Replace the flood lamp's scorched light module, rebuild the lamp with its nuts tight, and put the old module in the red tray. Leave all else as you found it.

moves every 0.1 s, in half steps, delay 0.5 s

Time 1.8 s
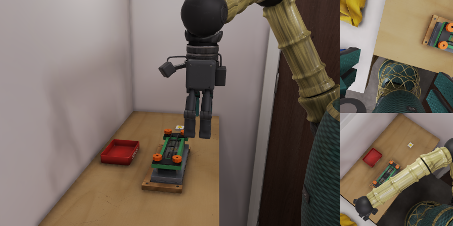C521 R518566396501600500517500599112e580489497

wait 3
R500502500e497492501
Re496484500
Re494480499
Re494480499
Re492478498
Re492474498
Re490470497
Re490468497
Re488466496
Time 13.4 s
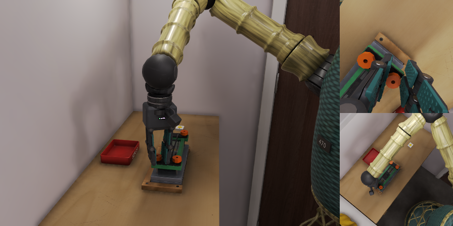C521 R496601429499600500404499472029e534492531

R488498514498614499500e521454468
R491498516500616500500e524450463
R495498518500618500500e527446458
R499500518498620499500e530444453
R502498517498598499500e527454458
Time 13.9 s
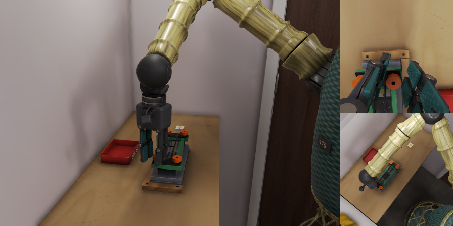C521 R492601430500600499418500558032e536483525

R502498510500558500500e517474473
R500498500502498501491e500502500
R499500488502434501500e481532531
R499502481501394498500e469552545
R501502480500382500496e467556544
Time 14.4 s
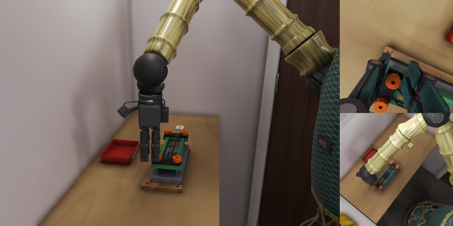C521 R490601435500600499523501597032e544467512

R506502480499380502500e470556543
R510502481501380503500e474554540
R515502485500382500500e477552538
R517502486500384500500e481550535
R519502490500384500500e483548536
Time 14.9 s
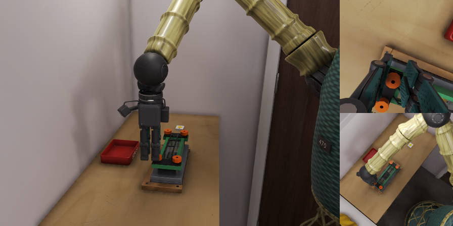C521 R490601433501600500485500599026e540475519

R521502495500386500500e487546536
R519502499498400499500e491538529
R512502499498434499500e495526522
R504502497499484497510e496510507
R493502496499550497507
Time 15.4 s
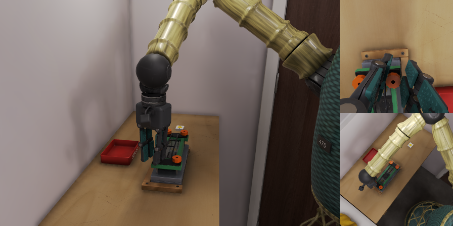C521 R493600429499600501405499531025e535487528

R486500497498596499500e507470474
R482496499500612500500e511464476
R483498507498614499500e513462471
R483500511498612499500e518456471
R487500511500614500500e519454469
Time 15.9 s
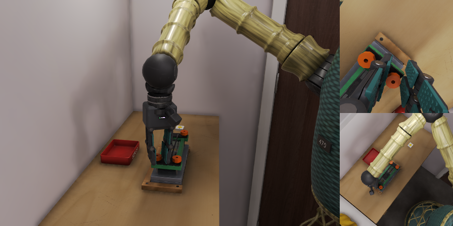C521 R496601429500600500403500474030e534492532

R490498515500616500500e522452467
R493498517498618499500e527448462
R497500519498618499500e530446457
R501500519500612500500e531448455
R502498513500578500500
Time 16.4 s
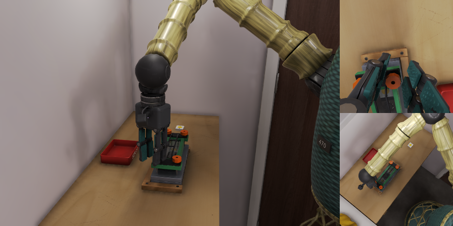C521 R491601431500600499432501573033e538480523

R502498505500532500490
R500500496500466500500
R499502486502410501500e473544538
R500500479502384501500e466558547
R504502480500380500500e467558544
